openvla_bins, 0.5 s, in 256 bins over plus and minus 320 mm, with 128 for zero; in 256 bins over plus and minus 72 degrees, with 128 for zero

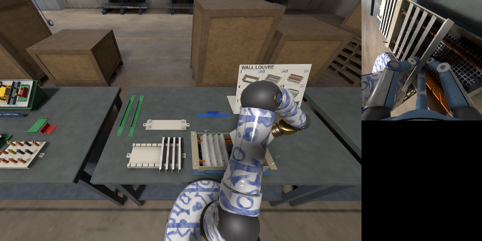R 299 120 687, -71 46 53, 71 46 53, 0, tips 0 -12 146, 4 3 147, -6 3 146. Base. Head 0 49. Camera 1547, 0 -66 -75

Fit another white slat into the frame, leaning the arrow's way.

121 133 136 126 125 132 3 128 128 128 128 128 128 128 128 128 128 128 128 128 128
